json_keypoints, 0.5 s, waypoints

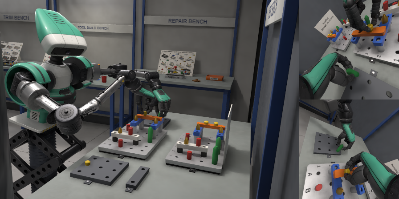R 530 65 110, 3 5 -100, 61 79 6, 11, tips 15 33 124, 24 58 125, 6 60 125, -10 43 56, -22 42 51. L 566 219 54, 1 0 -100, -79 61 -1, 16, tips 15 -32 124, 23 -62 125, 6 -63 125, -10 -40 65, -21 -39 59. Base. Camera 953 -1227 504, -29 93 -24, 95 30 4
{"right": {"points": [526.9, 58.4, 229.6, 520.9, 52.1, 108.9, 540.0, 77.0, 110.8], "thumb": [15.3, 32.6, 124.0], "index": [24.5, 58.3, 125.2], "middle": [6.2, 59.8, 125.2], "ring": [-10.1, 43.3, 55.7], "little": [-22.1, 42.1, 50.8]}, "left": {"points": [565.1, 218.7, 173.7, 552.0, 229.8, 53.6, 580.4, 208.0, 53.8], "thumb": [15.4, -31.5, 123.7], "index": [23.5, -61.9, 124.6], "middle": [6.2, -62.9, 125.3], "ring": [-10.1, -40.2, 64.8], "little": [-21.4, -39.4, 58.6]}, "base": [0.0, 0.0, 0.000]}

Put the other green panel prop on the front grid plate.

{"right": {"points": [527.2, 58.4, 221.7, 524.6, 56.6, 101.3, 536.8, 72.5, 102.5], "thumb": [17.3, 46.6, 119.0], "index": [21.5, 49.3, 122.2], "middle": [5.5, 52.5, 122.2], "ring": [-10.4, 42.7, 55.7], "little": [-21.5, 41.6, 51.2]}, "left": {"points": [565.1, 218.7, 173.9, 558.4, 224.9, 53.8, 574.2, 212.8, 54.0], "thumb": [15.5, -41.9, 120.7], "index": [22.5, -57.8, 123.6], "middle": [5.6, -55.3, 122.6], "ring": [-10.0, -40.1, 58.6], "little": [-20.9, -39.8, 53.3]}}
